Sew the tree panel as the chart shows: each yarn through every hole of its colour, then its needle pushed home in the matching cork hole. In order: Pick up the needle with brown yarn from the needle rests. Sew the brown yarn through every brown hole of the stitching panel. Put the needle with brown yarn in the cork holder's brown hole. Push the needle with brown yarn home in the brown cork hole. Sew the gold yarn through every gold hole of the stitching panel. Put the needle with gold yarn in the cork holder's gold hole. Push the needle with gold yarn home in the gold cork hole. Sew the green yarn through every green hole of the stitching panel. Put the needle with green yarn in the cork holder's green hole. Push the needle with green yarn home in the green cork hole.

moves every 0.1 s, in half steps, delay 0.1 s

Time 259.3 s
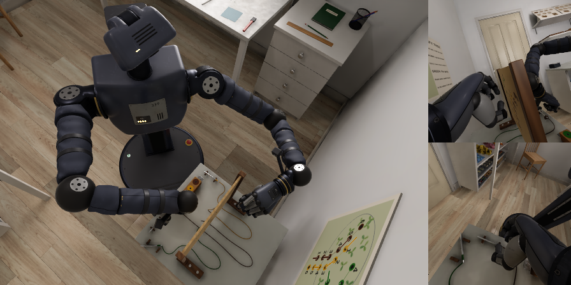C563 R468751293492593463422517561009t518530606i518564607m506543574r490540566l479539560e424670295 L534701297425563480544570557007t517469606i518437608m506457574r490460566l478461560e581722389

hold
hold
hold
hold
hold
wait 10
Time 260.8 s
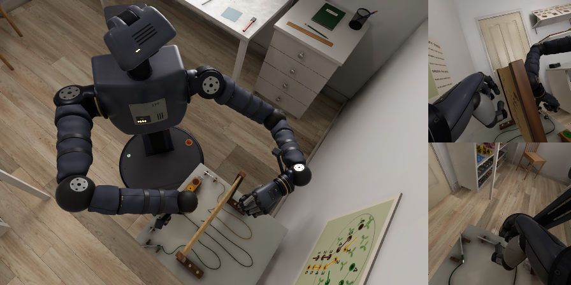C563 R468751293492593463422517561009t518530606i518564607m506543574r490540566l479539560e424670295 L534701297425563480544570557007t517469606i518437608m506457574r490460566l478461560e581722389

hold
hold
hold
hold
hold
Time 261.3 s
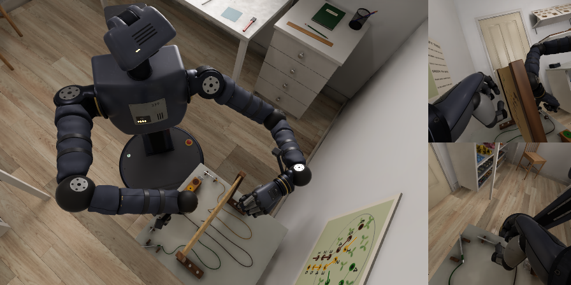C563 R468751293492593463422517561009t518530606i518564607m506543574r490540566l479539560e424670295 L534701297425563480544570557007t517469606i518437608m506457574r490460566l478461560e581722389

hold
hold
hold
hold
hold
